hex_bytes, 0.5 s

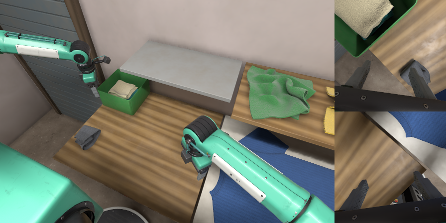R 86 608 277, 0 100 2, 43 2 -90, 89. L -353 589 666, -1 100 8, 25 8 -97, 75. Base. Camera 808, -1 75 66, 100 1 0

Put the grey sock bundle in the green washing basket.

8008008008008008003035DD9C88E377B7C741D399800800800
